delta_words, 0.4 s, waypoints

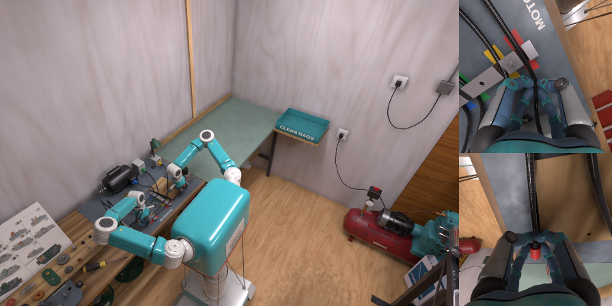R -265 1328 1168, 12 97 20, -22 -17 96, 14, tips 0 -10 122, 9 0 121, 0 18 124, -17 0 124. L -446 1343 908, 9 99 -6, 94 -11 -33, 9, tips 0 12 123, 12 0 122, 0 -11 122, -11 0 121. Base. Camera 2226, 2 65 76, 100 -4 0

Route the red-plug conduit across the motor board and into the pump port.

R down 5 away 1 tipaway 0 close 14t500521486i472500477m500463474r537500473 L left 1 down 7 near 1 tipaway 0 close 9t500491495i486500493m500513493r512500494 B500500500
